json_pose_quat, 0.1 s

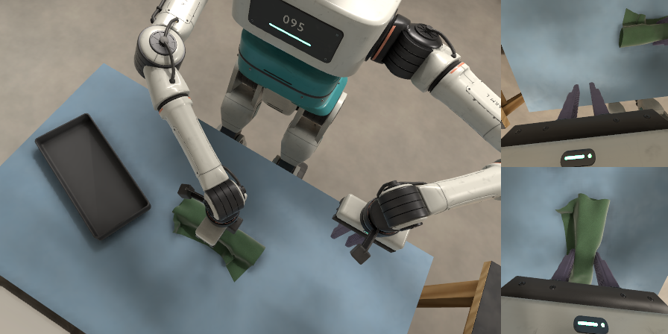R 515 64 25, 0 1 -100, -100 6 0, 45. L 409 323 141, 0 0 -100, 0 -100 0, 26. Base. Camera 692 132 906, -38 -9 -92, -49 86 12
{"right": {"position": [0.515, 0.064, 0.025], "rotation": [0.002, -0.685, 0.729, 0.002], "gripper": 0.045}, "left": {"position": [0.409, 0.323, 0.141], "rotation": [0.001, 1.000, 0.000, -0.002], "gripper": 0.026}, "base": [0.000, 0.000, 0.000]}

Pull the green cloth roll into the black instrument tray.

{"right": {"position": [0.515, 0.058, 0.069], "rotation": [0.003, -0.685, 0.729, 0.003], "gripper": 0.035}, "left": {"position": [0.409, 0.322, 0.142]}}
